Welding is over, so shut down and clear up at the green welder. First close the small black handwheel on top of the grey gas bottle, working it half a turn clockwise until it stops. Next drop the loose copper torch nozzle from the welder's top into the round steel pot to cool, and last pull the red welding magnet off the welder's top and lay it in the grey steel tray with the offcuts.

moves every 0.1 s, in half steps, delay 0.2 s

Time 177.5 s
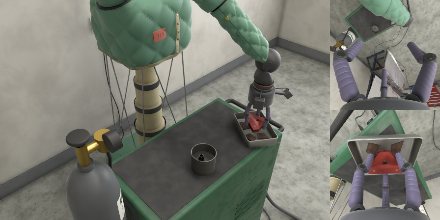C538 R574681461500600500562500421057e512561483 L544542447500600500575500566102e534480535

hold
hold
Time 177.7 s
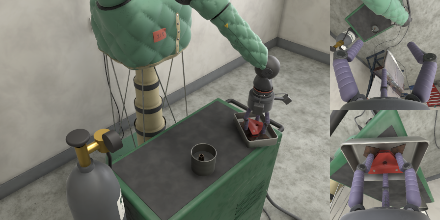C538 R574686461499600500561501421057e512566484 L544542447500600500575500566102e534480535

hold
hold
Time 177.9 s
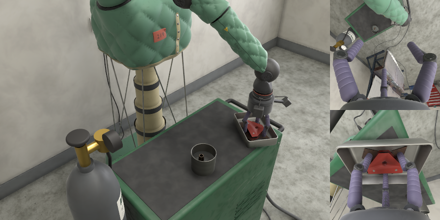C538 R575687461499600500561500421066e512569485 L544542447500600500575500566102e534480535

hold
hold
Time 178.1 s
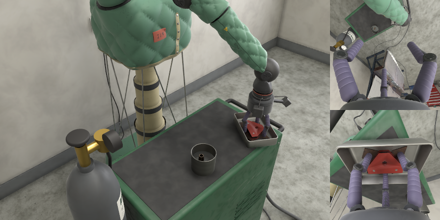C538 R574688461499600500562500421066e512570485 L544542447500600500575500566102e534480535

hold
R499470502
R499440502500500500504
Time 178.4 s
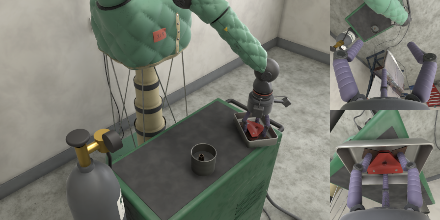C538 R574688461499600500562500421066e512570485 L544542447500600500575500566102e534480535

R500404500
R499382502500500500511
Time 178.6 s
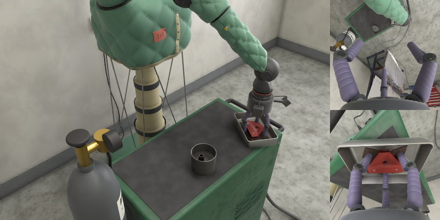C538 R575685461500600500562500421066e512566484 L544542447500600500575500566102e534480535

R497372501
R497370501500500500510
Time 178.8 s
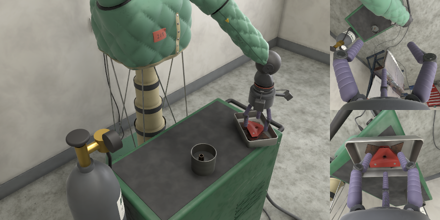C538 R575676461500600500562500421070e511558483 L544542447500600500575500566102e534480535

R499388504
R499414504
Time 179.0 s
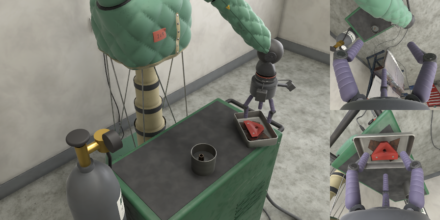C538 R575666461500600499562499421080e510549482 L544542447500600501575500566102e534480535

R497446503
hold
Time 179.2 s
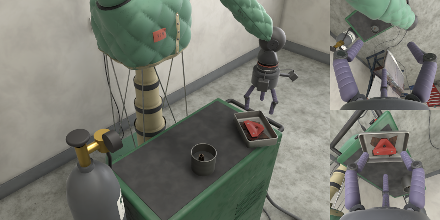C538 R575658461500600499562499421080e509542482 L544542447500600501575500566102e534480535

hold
R499494502
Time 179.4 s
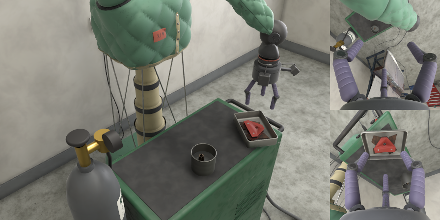C538 R575656461500600500562500421080e509540482 L544542447500600500575500566102e534480535

hold
hold
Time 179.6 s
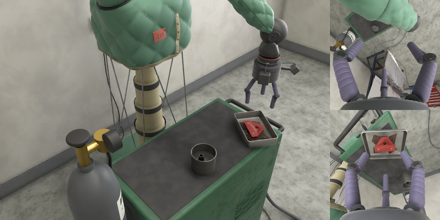C538 R575655461500600500562500421080e509539482 L544542447500600500575500566102e534480535

hold
hold
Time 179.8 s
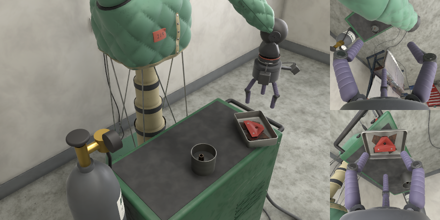C538 R575655461500600500562500421080e509539482 L544542447500600500575500566102e534480535

hold
hold
